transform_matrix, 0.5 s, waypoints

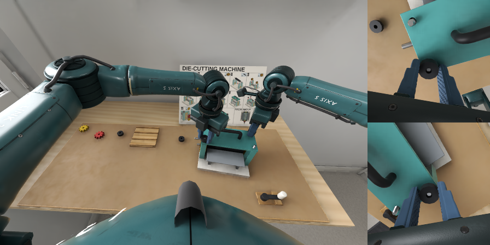R 467 -245 149, 0 0 -100, 88 -48 0, 27. L 426 -63 151, -1 0 -100, -64 -77 0, 28. Base. Camera 110 3 539, 71 2 -71, 3 -100 0
right matrix: 0.475 0.880 -0.002 0.467 0.880 -0.475 0.001 -0.245 0.000 -0.002 -1.000 0.149; gripper: 0.027
left matrix: 0.769 -0.639 -0.005 0.426 -0.639 -0.769 0.004 -0.063 -0.006 0.000 -1.000 0.151; gripper: 0.028
base: 0.000 0.000 0.000

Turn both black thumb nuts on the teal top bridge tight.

right matrix: -0.558 0.830 0.001 0.466 0.830 0.558 0.000 -0.246 -0.001 0.000 -1.000 0.149; gripper: 0.042
left matrix: 0.923 0.385 -0.008 0.426 0.385 -0.923 0.004 -0.062 -0.005 -0.007 -1.000 0.150; gripper: 0.043
